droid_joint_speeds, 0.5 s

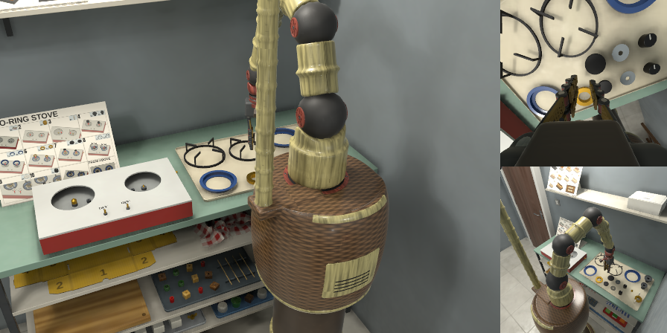R joints 6 23 40 94 1 23 16, 539 -48 120, 0 1 -100, -40 -92 -1, 25. Torso joints 408. Base. Camera -943 639 1079, 76 -34 -55, -40 -92 1

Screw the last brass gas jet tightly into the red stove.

[0.44, 0.12, -0.06, -0.16, 0.01, 0.10, -0.97, 0.81, 0.000, 0.000, 0.000, 0.000]
